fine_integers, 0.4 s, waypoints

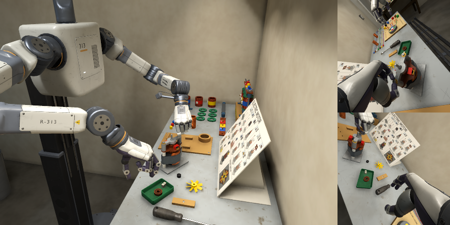R 440 -305 195, -2 -2 -100, 87 50 -3, 54, tips 15 12 124, 24 82 126, 6 81 126, -10 40 66, -21 39 59. L 494 64 134, 6 2 -100, -22 98 1, 2, tips 17 -34 106, 19 -58 108, 6 -45 63, -10 -42 56, -22 -42 51. Base. Camera 668 -846 644, -22 89 -39, 97 24 -1
44024,-30476,19499,-15704,-27140,480,5438,1520,1221,12438,2385,8171,12574,583,8147,12580,-984,4030,6581,-2133,3900,5947,49359,6421,13394,-3409,30577,216,229,1737,-3425,10601,1863,-5791,10783,618,-4518,6315,-1005,-4202,5592,-2207,-4190,5092,0,0,0

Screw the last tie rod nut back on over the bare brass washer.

44055,-30465,19483,-15704,-27141,491,5413,1509,1251,12436,2380,8233,12574,581,8187,12575,-989,4030,6583,-2094,3908,5891,49313,6641,13406,-15761,26487,549,429,1737,-3325,10601,1803,-5979,10775,619,-4520,6307,-1019,-4201,5572,-2169,-4189,5089,-2,-1,1
